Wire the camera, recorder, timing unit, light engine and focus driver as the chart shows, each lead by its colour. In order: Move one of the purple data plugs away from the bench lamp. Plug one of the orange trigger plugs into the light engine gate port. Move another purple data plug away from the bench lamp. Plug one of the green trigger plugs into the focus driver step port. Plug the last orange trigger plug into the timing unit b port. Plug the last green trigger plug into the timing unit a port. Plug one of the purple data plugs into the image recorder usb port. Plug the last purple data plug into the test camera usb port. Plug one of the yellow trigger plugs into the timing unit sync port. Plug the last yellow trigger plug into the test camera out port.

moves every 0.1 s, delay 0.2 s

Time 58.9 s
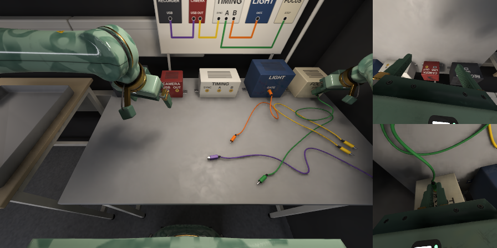C552 R649604378500586550400500500010e607546292 L475579333511591541403500526110e399522292 E500552

Re506511494
R498499502e511519489
Re508514491
hold
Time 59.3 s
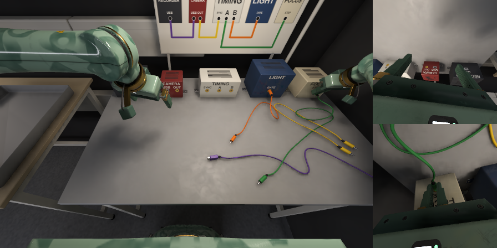C552 R649604378500586550400501500010e608547292 L475579333511591541403500526110e399522292 E500552

hold
R498499501
R498499500
hold
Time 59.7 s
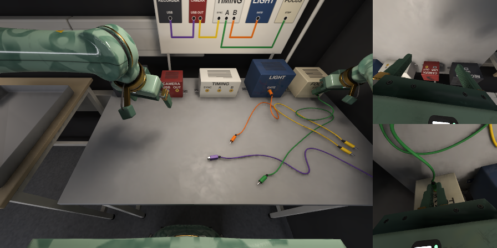C552 R649604378501586551400501500010e610551289 L475578333511591541403500526110e399522292 E500552

hold
hold
R498499500500499500522
hold
hold
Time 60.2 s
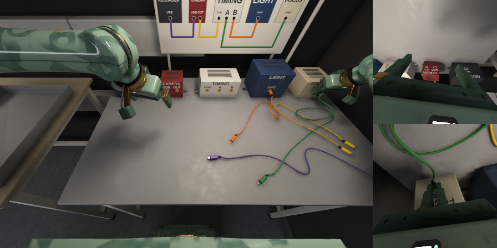C552 R649604378501586551400501500010e611552288 L475579333511591541403500526110e399522292 E500552

hold
R500493498
R499483494
R491475486501494500500
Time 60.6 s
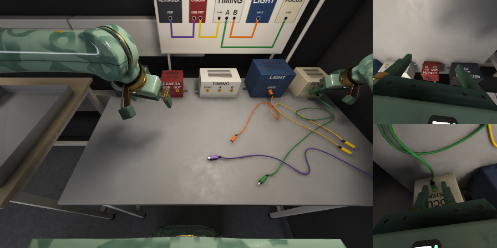C552 R648604378500586551400501499032e611552288 L475579333511591541403500526110e399522292 E500552

R477473479501485501500
R464478475500476501500
R455486474500470500500
R451493475500468500500
